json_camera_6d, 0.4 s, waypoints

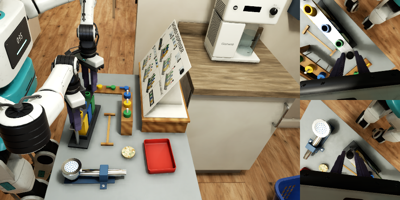R -280 89 905, -10 75 65, -58 -57 58, 34. L -267 -60 1079, -11 75 65, -82 -44 37, 34. Base. Camera 1638, 10 -75 -65
{"right": {"position": [-0.280, 0.089, 0.905], "rotation": [-0.808, 0.320, -0.494, -0.580, -0.574, 0.577], "gripper": 0.034}, "left": {"position": [-0.267, -0.060, 1.079], "rotation": [-0.561, 0.497, -0.662, -0.821, -0.438, 0.366], "gripper": 0.034}, "base": [0.000, 0.000, 0.000]}

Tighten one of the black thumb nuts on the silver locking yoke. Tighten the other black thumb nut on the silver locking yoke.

{"right": {"position": [-0.280, 0.089, 0.905], "rotation": [-0.443, 0.554, -0.705, -0.891, -0.359, 0.278], "gripper": 0.014}, "left": {"position": [-0.267, -0.061, 1.079], "rotation": [-0.112, 0.643, -0.758, -0.988, -0.155, 0.014], "gripper": 0.014}, "base": [0.000, 0.000, 0.000]}
